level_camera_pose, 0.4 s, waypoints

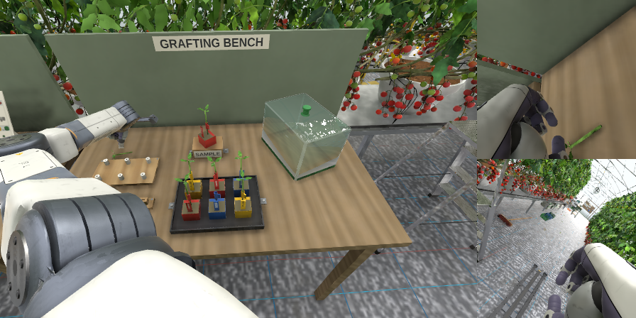R 618 322 5, 38 92 12, 88 -40 27, 5, tips 17 32 106, 18 62 108, 7 43 74, -10 40 66, -21 39 60. L -473 576 660, -34 93 -15, 54 6 -84, 5, tips 17 -32 106, 18 -62 107, 6 -43 74, -10 -40 66, -21 -39 59. Base. Head 45 45. Camera 634, 0 71 71, 100 0 0
R654581251538592512588460527005t500500500i500500500m500500500r500500500l500500500 L382644415466593485554506416005t500500500i500500500m500500500r500500500l500500500 B500500500 E500500

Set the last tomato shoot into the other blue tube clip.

R654581251538592512588460527006i501500500 L383659416466591477556500417005l499500500
